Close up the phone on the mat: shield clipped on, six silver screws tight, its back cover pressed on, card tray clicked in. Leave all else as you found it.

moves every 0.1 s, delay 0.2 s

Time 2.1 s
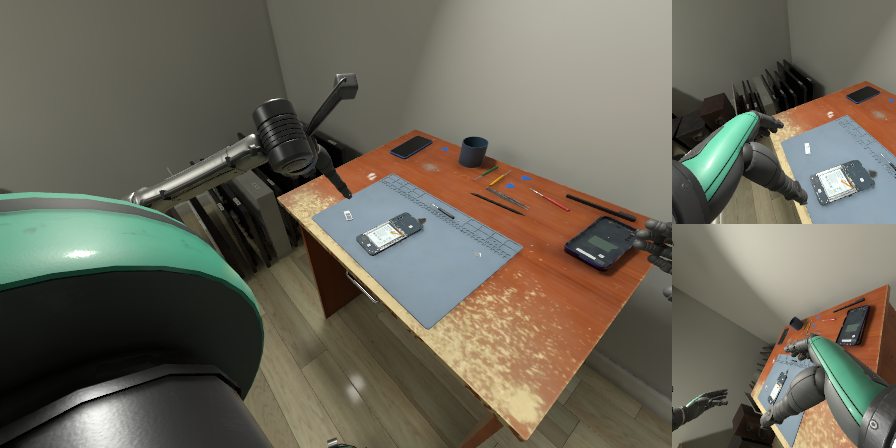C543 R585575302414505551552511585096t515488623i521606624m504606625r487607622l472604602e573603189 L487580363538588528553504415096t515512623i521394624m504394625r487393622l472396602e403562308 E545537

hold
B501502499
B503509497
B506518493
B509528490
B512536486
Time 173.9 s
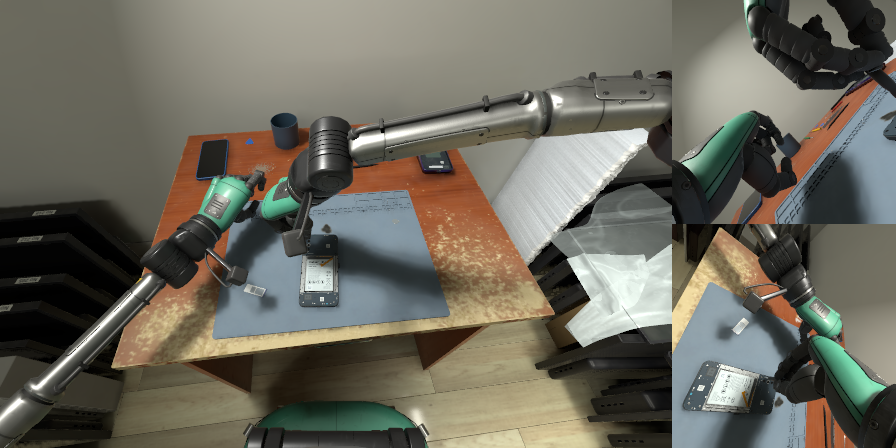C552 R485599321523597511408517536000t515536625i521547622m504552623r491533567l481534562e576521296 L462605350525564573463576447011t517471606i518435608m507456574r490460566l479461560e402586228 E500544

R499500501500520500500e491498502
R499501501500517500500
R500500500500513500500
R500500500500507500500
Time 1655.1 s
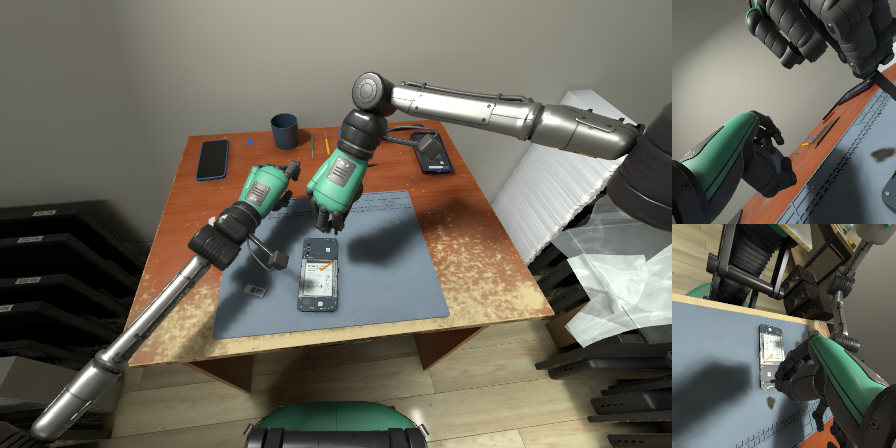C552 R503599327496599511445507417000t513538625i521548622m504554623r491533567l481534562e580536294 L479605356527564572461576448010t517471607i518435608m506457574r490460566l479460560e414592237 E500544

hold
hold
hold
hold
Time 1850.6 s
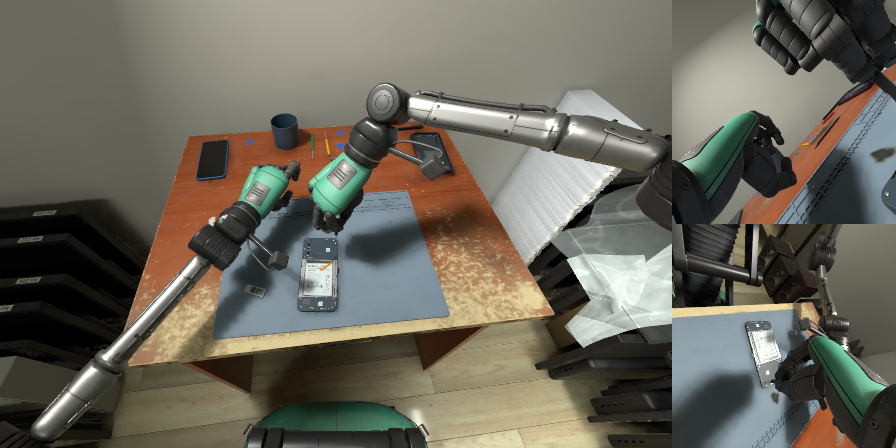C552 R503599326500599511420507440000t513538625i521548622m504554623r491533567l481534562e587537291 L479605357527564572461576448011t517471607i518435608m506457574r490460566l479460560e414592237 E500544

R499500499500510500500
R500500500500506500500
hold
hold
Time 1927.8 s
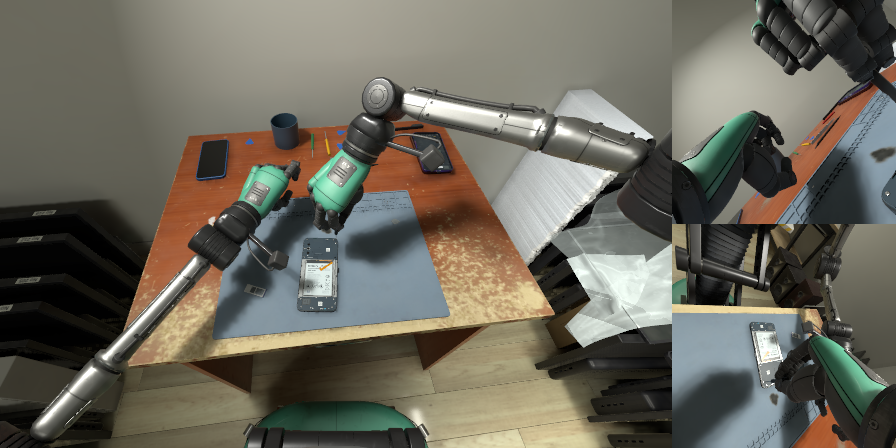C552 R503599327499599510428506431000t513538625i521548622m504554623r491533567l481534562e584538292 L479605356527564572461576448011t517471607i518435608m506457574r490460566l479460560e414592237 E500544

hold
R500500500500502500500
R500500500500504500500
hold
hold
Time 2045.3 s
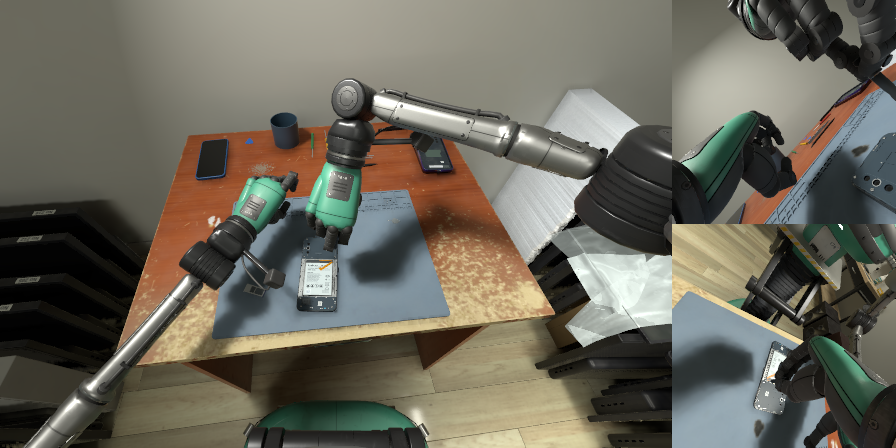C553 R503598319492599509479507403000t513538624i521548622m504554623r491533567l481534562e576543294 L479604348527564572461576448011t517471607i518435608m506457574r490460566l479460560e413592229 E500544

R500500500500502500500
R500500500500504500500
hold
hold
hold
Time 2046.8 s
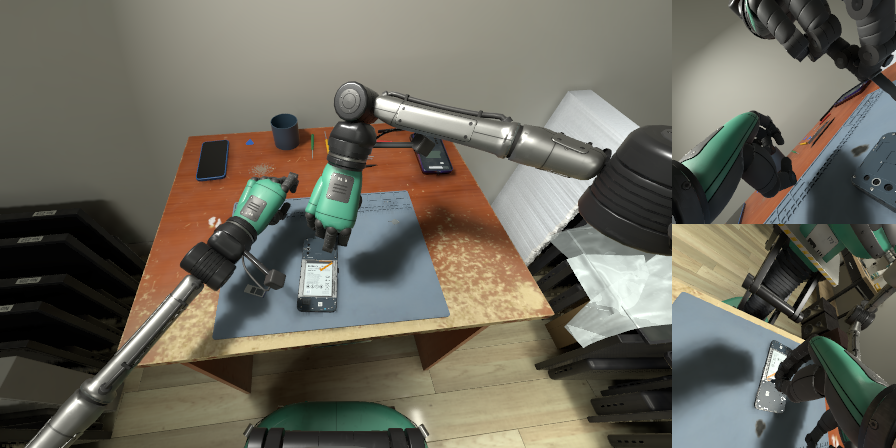C552 R503599319492599509475507403000t513538624i521548622m504554623r491533567l481534562e577542294 L479605348527564572461576448011t517471607i518435608m506457574r490460566l479460560e413592229 E500544

R500498500500501500500
R500499500500502500500
R500500499500504500500
R500501499500504500500
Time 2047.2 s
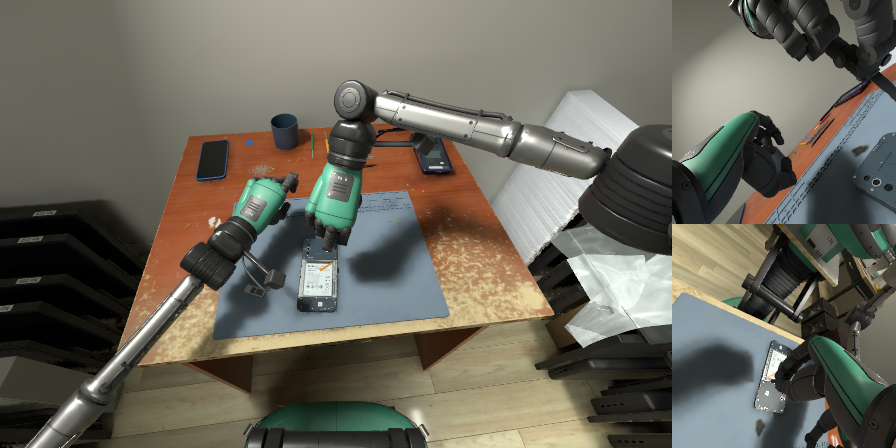C552 R503599319493599509475507404000t513538624i521548622m504554623r491533567l481534562e577542294 L479605348527564572461576448011t517471607i518435608m506457574r490460566l479460560e413592229 E500544

R500500500500503500500
hold
hold
hold
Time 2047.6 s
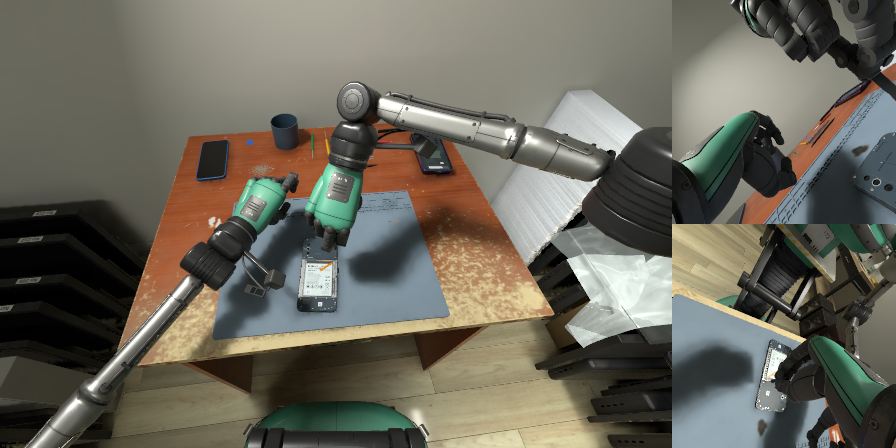C552 R503599319493599509470507405000t513538624i521548622m504554623r491533567l481534562e578542294 L479605348527564572461576448011t517471607i518435608m506457574r490460566l479460560e413592229 E500544

hold
R500501499
hold
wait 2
R500499500
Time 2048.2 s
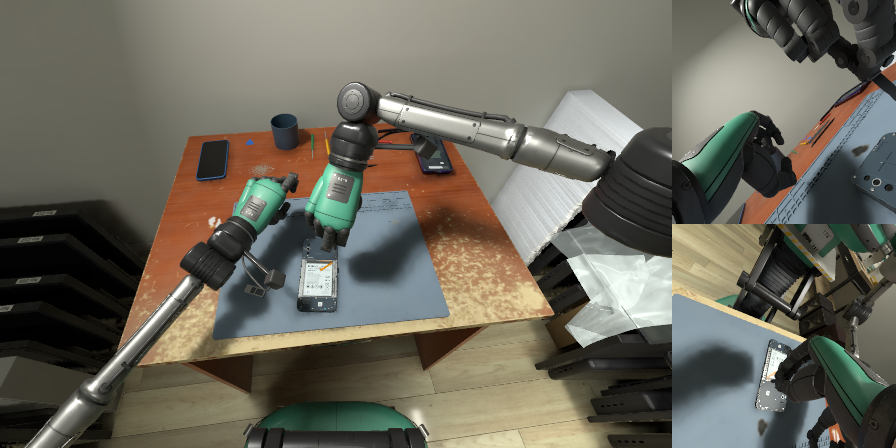C552 R503599319493599509470507405000t513538624i521548622m504554623r491533567l481534562e578543293 L479605348527564572461576448011t517471607i518435608m506457574r490460566l479460560e413592229 E500544

hold
R500498500500501500500
R500499500500502500500
R500499500500504500500
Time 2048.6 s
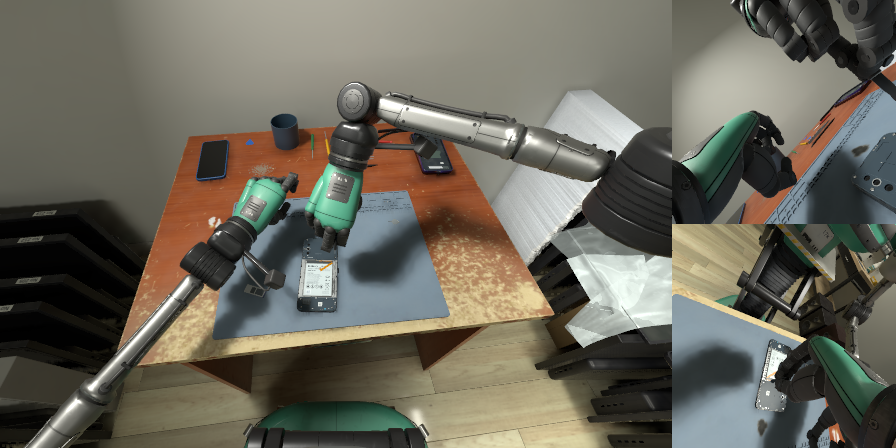C552 R503599319493599509470507405000t513538624i521548622m504554623r491533567l481534562e578543293 L479605348527564572461576448011t517471607i518435608m506457574r490460566l479460560e413592229 E500544

R500500500500504500500
R500500500500503500500
hold
hold
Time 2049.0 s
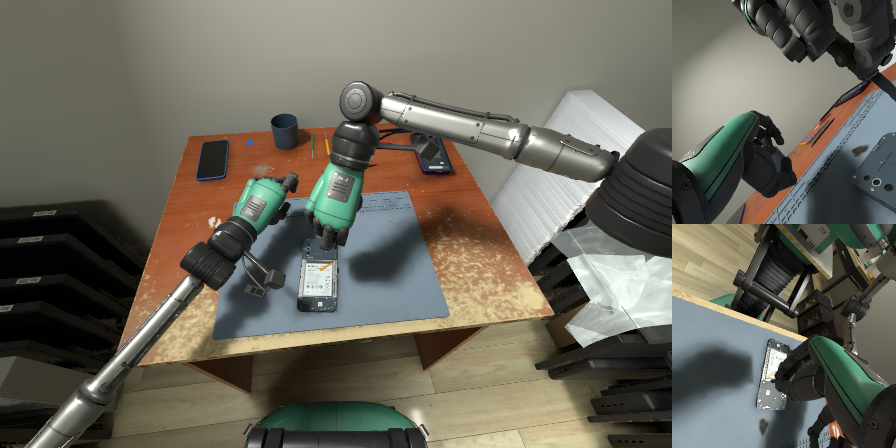C552 R503599319494599510466507406000t513538624i521548622m504554623r491533567l481534562e579543293 L479605348527564572461576448011t517471607i518435608m506457574r490460566l479460560e413592229 E500544

hold
R500500499
R500501499
hold
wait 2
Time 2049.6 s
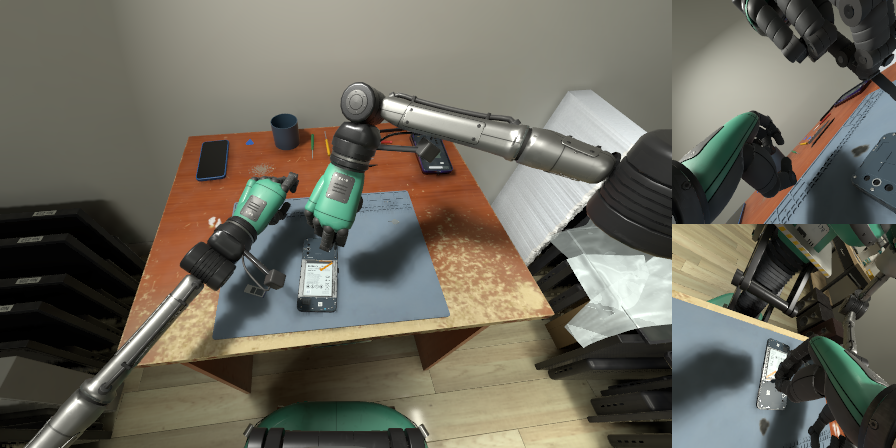C552 R503599319494599510465507406000t513538624i521548622m504554623r491533567l481534562e579543293 L479605348527564572461576448011t517471607i518435608m506457574r490460566l479460560e413592229 E500544

hold
hold
hold
hold
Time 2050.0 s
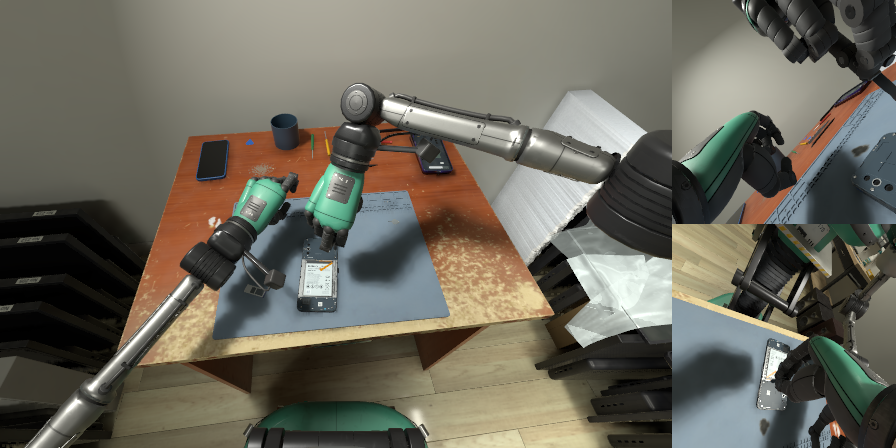C552 R503599319494599510465507406000t513538624i521548622m504554623r491533567l481534562e579543293 L479605348527564572461576448011t517471607i518435608m506457574r490460566l479460560e413592229 E500544

hold
hold
hold
hold
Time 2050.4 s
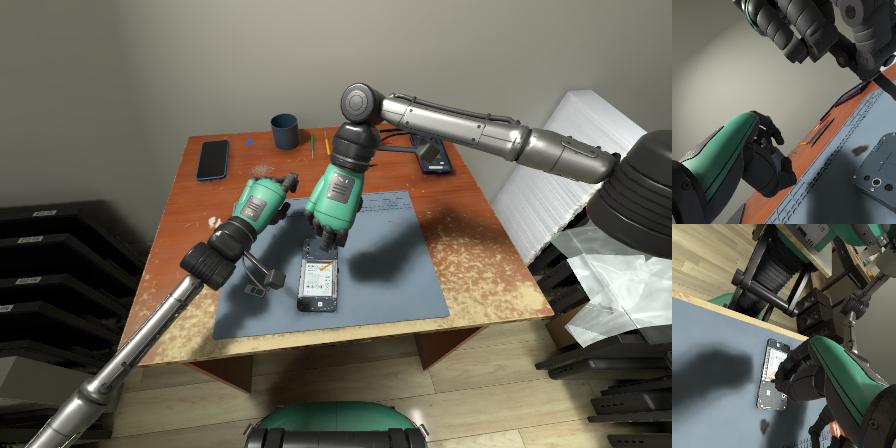C552 R503599319494599510465507406000t513538624i521548622m504554623r491533567l481534562e579543293 L479605348527564572461576448011t517471607i518435608m506457574r490460566l479460560e413592229 E500544

hold
hold
hold
hold
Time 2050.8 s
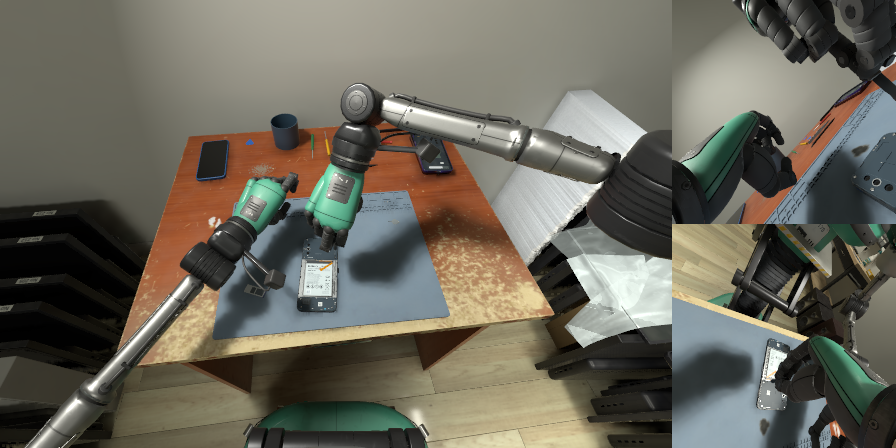C552 R503599319494599510465507406000t513538624i521548622m504554623r491533567l481534562e579543293 L479605348527564572461576448011t517471607i518435608m506457574r490460566l479460560e413592229 E500544

hold
hold
hold
hold
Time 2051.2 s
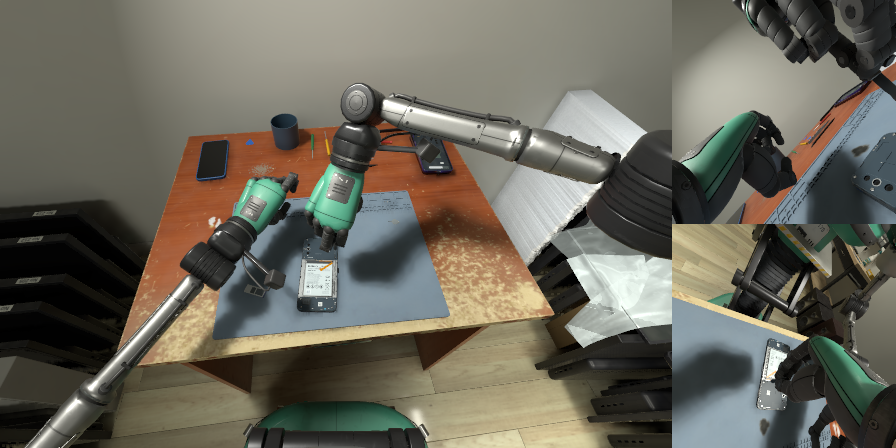C552 R503599319494599510465507406000t513538624i521548622m504554623r491533567l481534562e579543293 L479605348527564572461576448011t517471607i518435608m506457574r490460566l479460560e413592229 E500544

hold
hold
hold
hold
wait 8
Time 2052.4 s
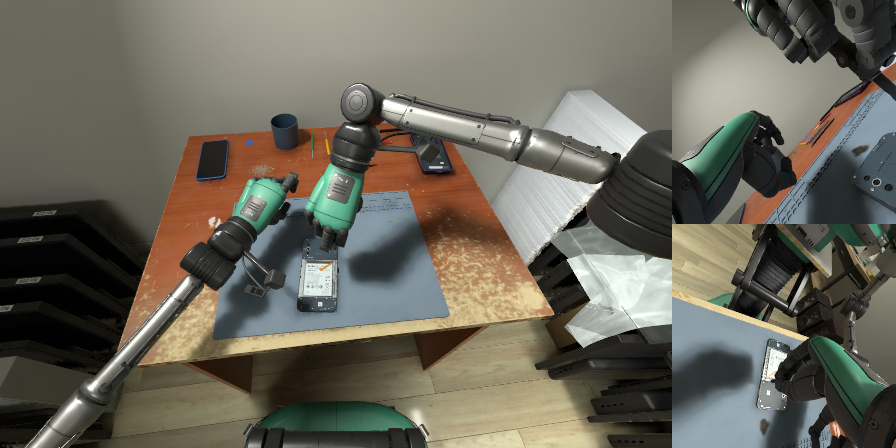C552 R503599319494599510465507406000t513538624i521548622m504554623r491533567l481534562e579543293 L479605348527564572461576448011t517471607i518435608m506457574r490460566l479460560e413592229 E500544

hold
hold
hold
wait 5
R500499500
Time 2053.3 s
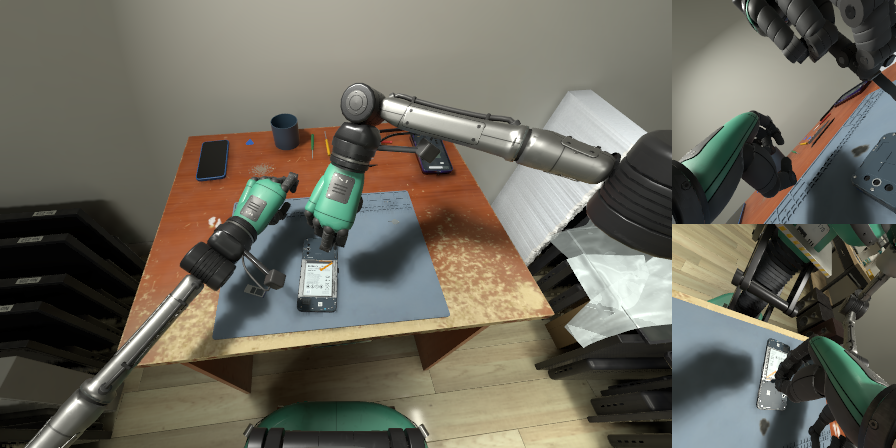C552 R503599319494599510465507406000t513538624i521548622m504554623r491533567l481534562e579543293 L479605348527564572461576448011t517471607i518435608m506457574r490460566l479460560e413592229 E500544

hold
R500498500500501500500
R500499500500502500500
R500499500500503500500
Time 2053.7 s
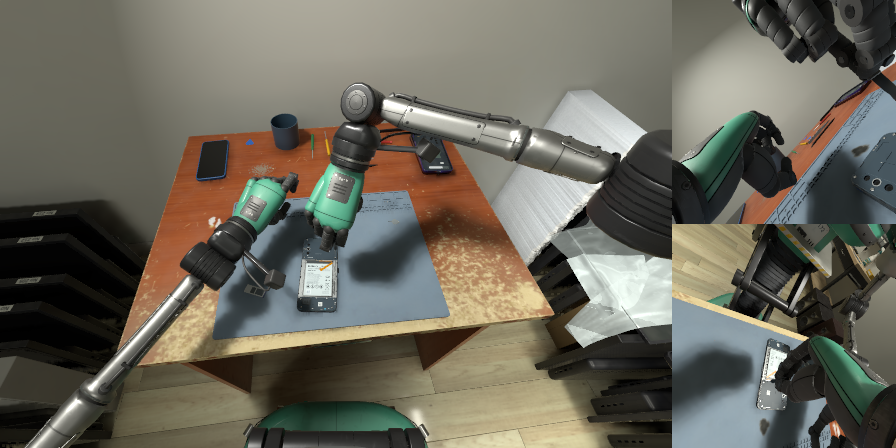C552 R503599319494599510465507407000t513538624i521548622m504554623r491533567l481534562e579543293 L479605348527564572461576448011t517471607i518435608m506457574r490460566l479460560e413592229 E500544

R500500500500504500500
hold
hold
hold
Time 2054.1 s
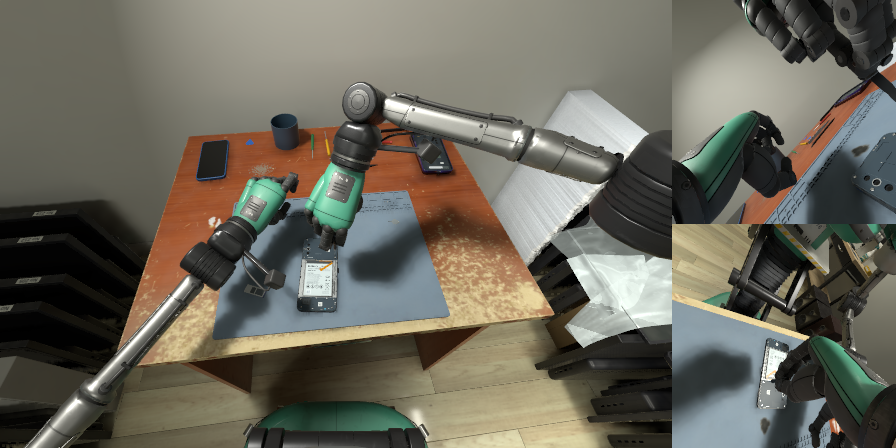C552 R503599319494599510461507408000t513538624i521548622m504554623r491533567l481534562e580543293 L479605348527564572461576448011t517471607i518435608m506457574r490460566l479460560e413592229 E500544

R500500499500502500500
R500500499500504500500
hold
hold
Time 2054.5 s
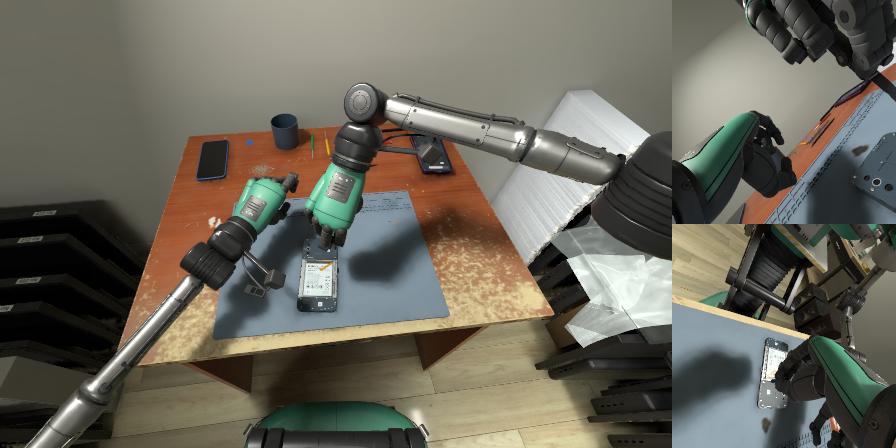C552 R503599318494599510458507409000t513538624i521548622m504554623r491533567l481534562e581543292 L479605348527564572461576448011t517471607i518435608m506457574r490460566l479460560e413592229 E500544

hold
hold
R500501500
hold
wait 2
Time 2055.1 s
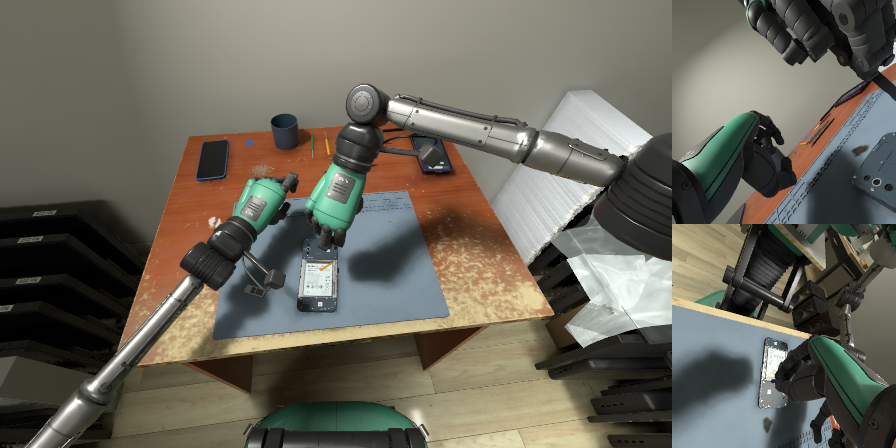C552 R503599319494599510458507410000t513538624i521548622m504554623r491533567l481534562e581543292 L479605348527564572461576448011t517471607i518435608m506457574r490460566l479460560e413592229 E500544

hold
hold
hold
hold
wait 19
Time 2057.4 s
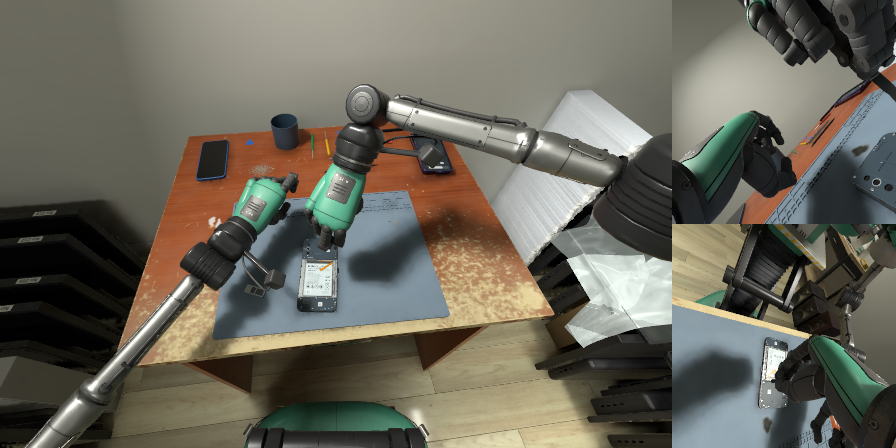C552 R503599319494599510458507410000t513538624i521548622m504554623r491533567l481534562e581543292 L479605348527564572461576448011t517471607i518435608m506457574r490460566l479460560e413592229 E500544

hold
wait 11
R500499500
R500498500
R500498500500501500500
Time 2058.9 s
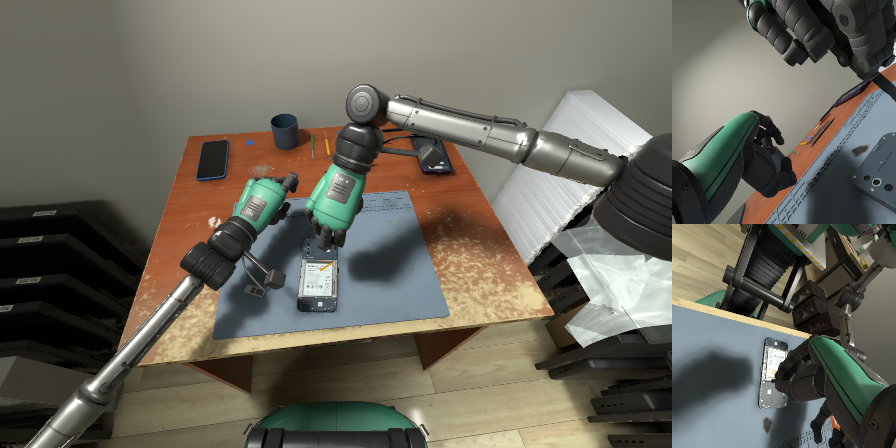C552 R503599319494599510458507410000t513538624i521548622m504554623r491533567l481534562e581543292 L479605348527564572461576448011t517471607i518435608m506457574r490460566l479460560e413592229 E500544

R500499499500502500500
R500500499500504500500
R500500500500504500500
R500500500500503500500
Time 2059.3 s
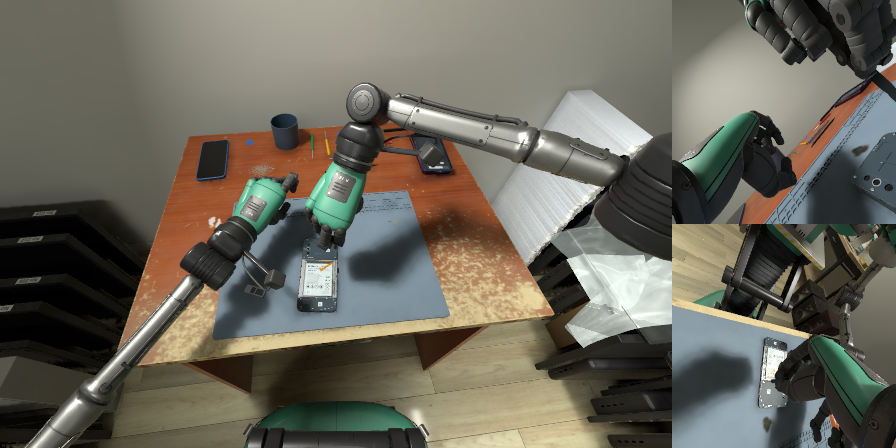C552 R503599318495599510456507410000t513538624i521548622m504554623r491533567l481534562e582543292 L479605348527564572461576448011t517471607i518435608m506457574r490460566l479460560e413592229 E500544

hold
hold
hold
R500500500500502500500
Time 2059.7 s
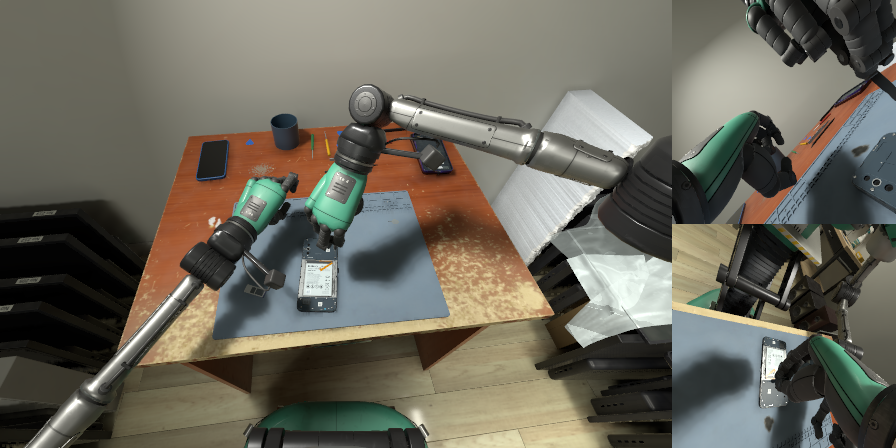C552 R503599318495599510453507412000t513538624i521548622m504554623r491533567l481534562e582543292 L479605348527564572461576448011t517471607i518435608m506457574r490460566l479460560e413592229 E500544

R500500500500504500500
hold
hold
hold
hold
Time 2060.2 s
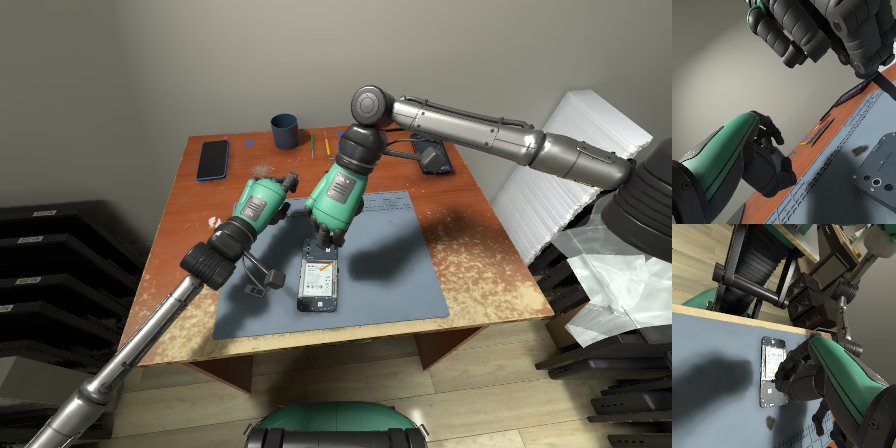C552 R503599318495599511450507414000t513538624i521548622m504554623r491533567l481534562e583544291 L479605348527564572461576448011t517471607i518435608m506457574r490460566l479460560e413592229 E500544

hold
hold
R499501500
hold
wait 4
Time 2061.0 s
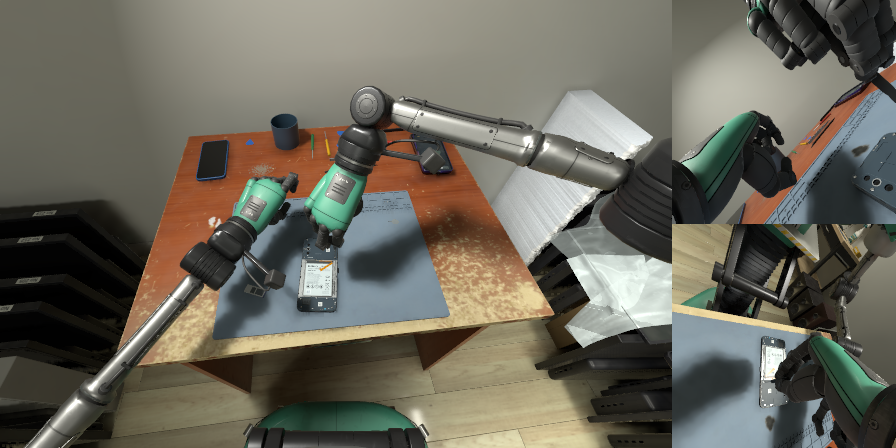C552 R503599319495599511450507414000t513538624i521548622m504554623r491533567l481534562e583544292 L479605348527564572461576448011t517471607i518435608m506457574r490460566l479460560e413592229 E500544

hold
hold
hold
hold
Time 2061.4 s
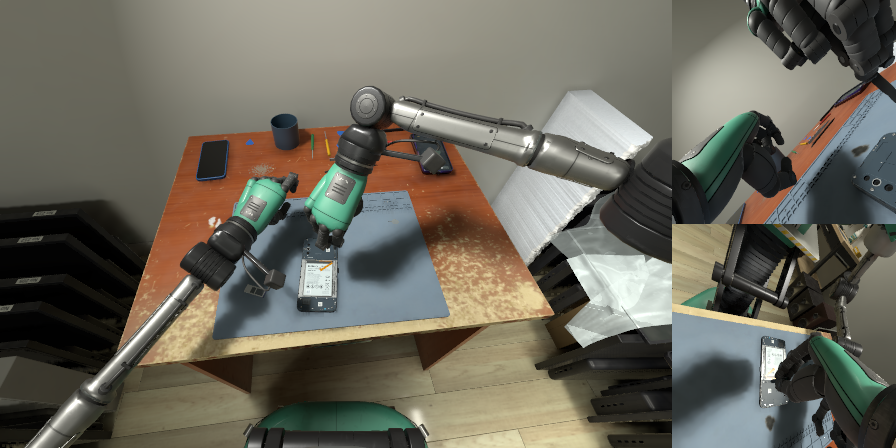C552 R503599319495599511450507414000t513538624i521548622m504554623r491533567l481534562e583544292 L479605348527564572461576448011t517471607i518435608m506457574r490460566l479460560e413592229 E500544

hold
hold
hold
hold
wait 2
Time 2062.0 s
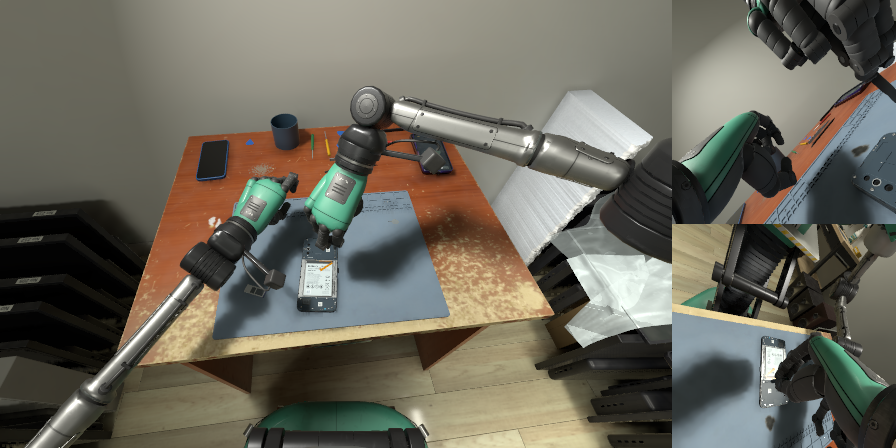C552 R503599319495599511450507414000t513538624i521548622m504554623r491533567l481534562e583544292 L479605348527564572461576448011t517471607i518435608m506457574r490460566l479460560e413592229 E500544

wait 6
R501499499
R501498499
R500498500500501500500
R499499500500502500500
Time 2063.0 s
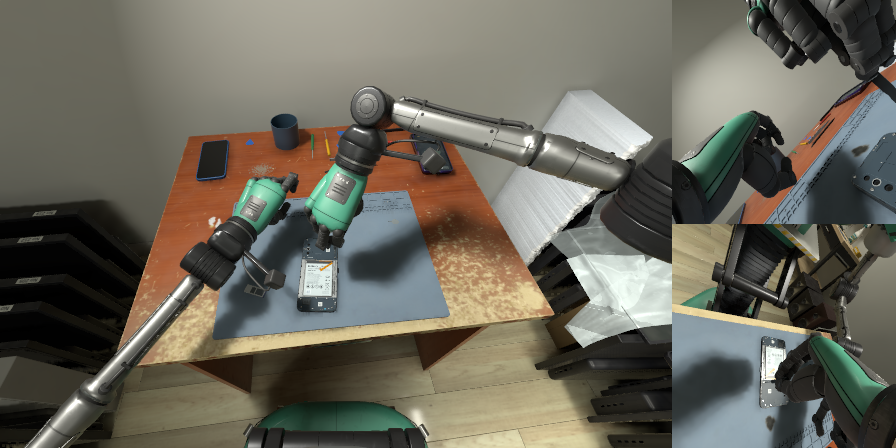C552 R503599318496599511450507414000t513538624i521548622m504554623r491533567l481534562e583544291 L479605348527564572461576448011t517471607i518435608m506457574r490460566l479460560e413592229 E500544

R499500500500504500500
R500500500500504500500
R500500500500503500500
hold
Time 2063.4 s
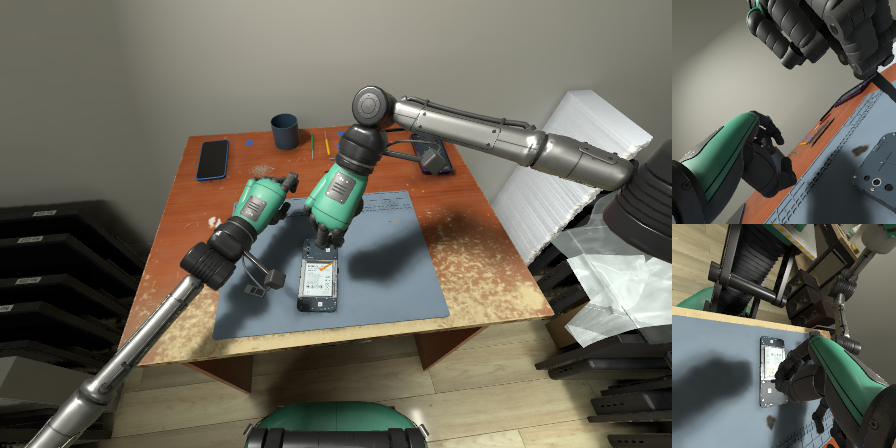C552 R503599318496599511446507416000t513538624i521548622m504554623r491533567l481534562e584544291 L479605348527564572461576448011t517471607i518435608m506457574r490460566l479460560e413592229 E500544

hold
R500499499
hold
hold
R500500500500502500500e502496501
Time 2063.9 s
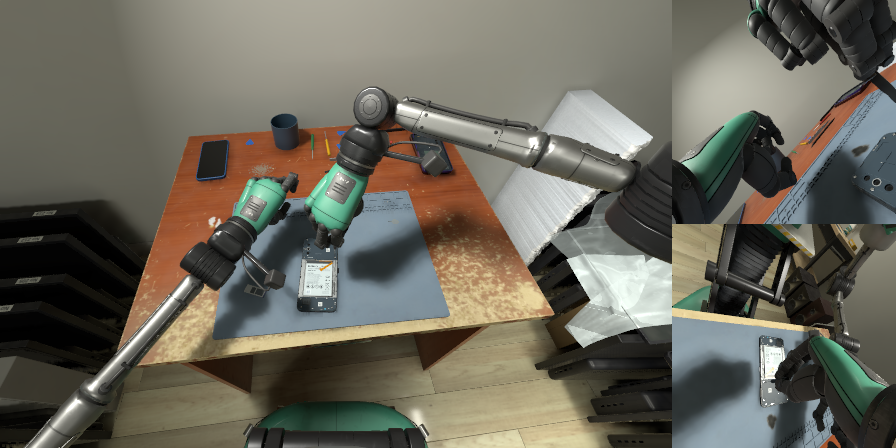C552 R503599318496599511445507417000t513538624i521548622m504554623r491533567l481534562e584544291 L479605348527564572461576448011t517471607i518435608m506457574r490460566l479460560e413592229 E500544

R500500500500504500500
hold
hold
hold
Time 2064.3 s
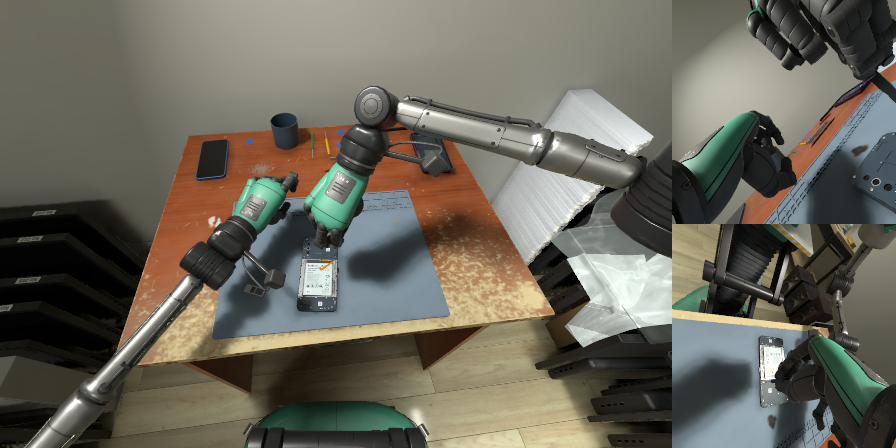C552 R503599318497599511442507419000t513538624i521548622m504554623r491533567l481534562e585543291 L479604348527564572461576448011t517471607i518435608m506457574r490460566l479460560e413592229 E500544

hold
R500500500500502500500
R500500499500503500500
R500499499500503500500
hold
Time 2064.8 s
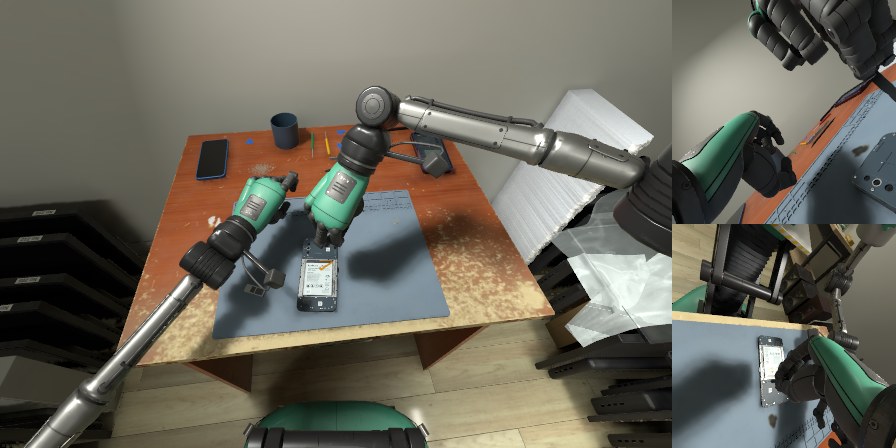C552 R503599318497599511441507420000t513538624i521548622m504554623r491533567l481534562e585543291 L479604348527564572461576448011t517471607i518435608m506457574r490460566l479460560e413592229 E500544

hold
R500500500
hold
R500500500500501500500
R500500500500503500500
R500500500500503500500
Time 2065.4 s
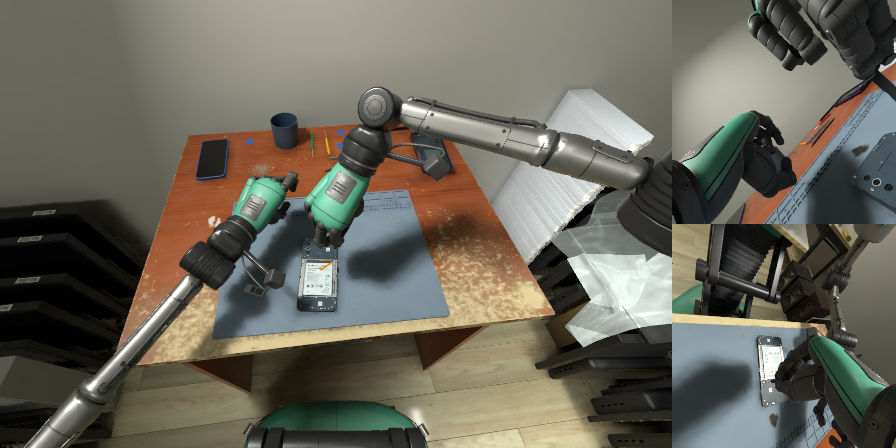C553 R503598318497599511439507421000t513538624i521548622m504554623r491533567l481534562e586543291 L479604348527564572461576448011t517471607i518435608m506457574r490460566l479460560e413592229 E500544

R500500500500502500500
hold
hold
R500499499500502500500
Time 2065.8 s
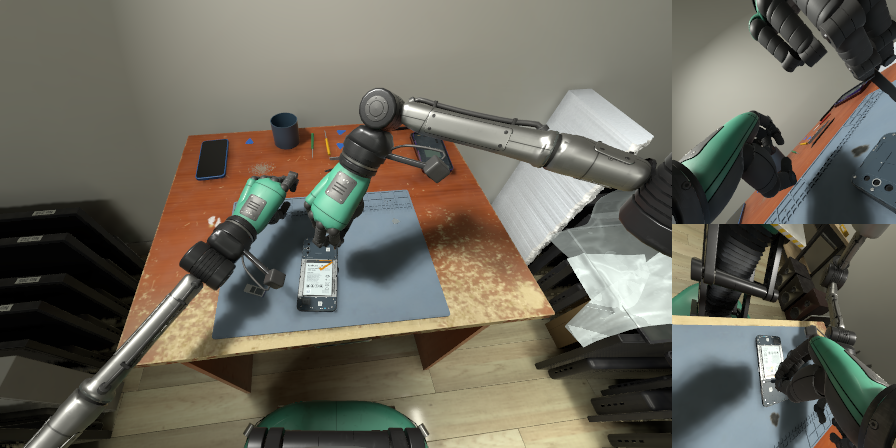C552 R503599318497599511437507423000t513538624i521548622m504554623r491533567l481534562e586543290 L479604348527564572461576448011t517471607i518435608m506457574r490460566l479460560e413592229 E500544

R500499499500504500500
hold
hold
hold
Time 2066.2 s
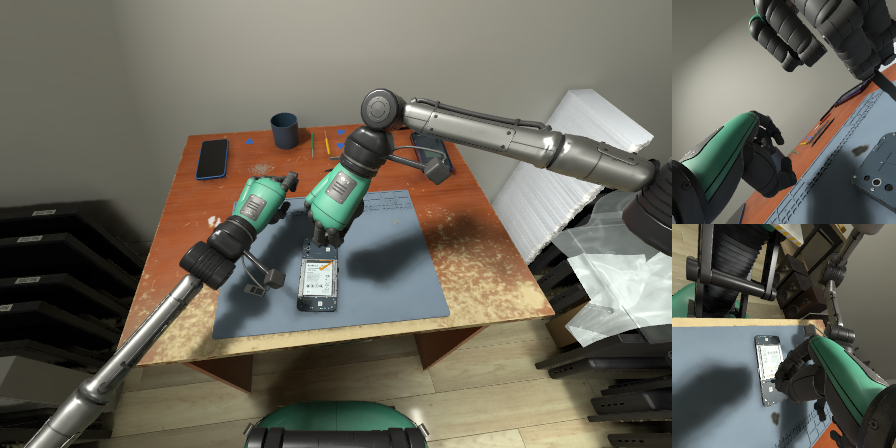C553 R503598318498599511434507425000t513538624i521548622m504554623r491533567l481534562e587543290 L479604348527564572461576448011t517471607i518435608m506457574r490460566l479460560e413592229 E500544

R500500500
R500501500
hold
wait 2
R500501500
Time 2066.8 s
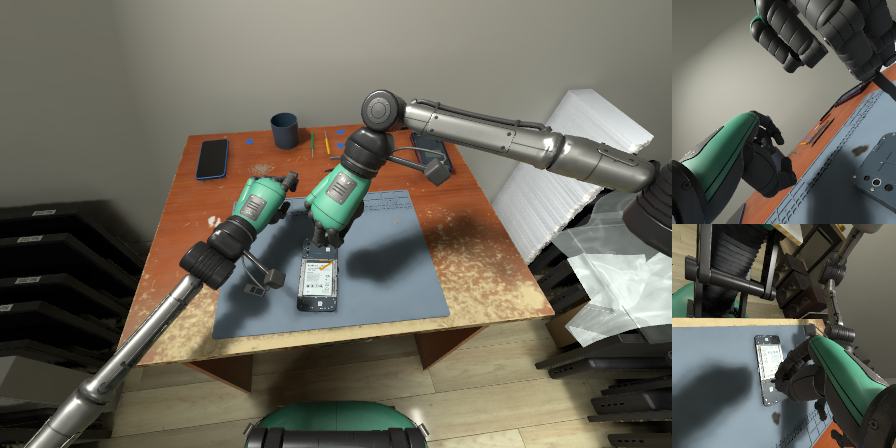C552 R503599318498599511434507425000t513538624i521548622m504554623r491533567l481534562e587543290 L479604348527564572461576448011t517471607i518435608m506457574r490460566l479460560e413592229 E500544

hold
hold
R501501499
R501501499500504500500
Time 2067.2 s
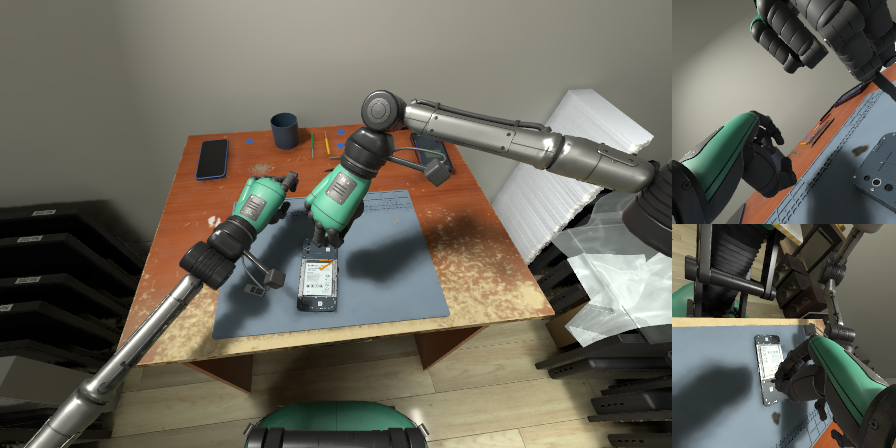C552 R503599318498599511434507425000t513538624i521548622m504554623r491533567l481534562e587543290 L479604348527564572461576448011t517471607i518435608m506457574r490460566l479460560e413592229 E500544

R500500499500508500500
R499500500500511500500
R499500500500514500500
R499500500500515500500
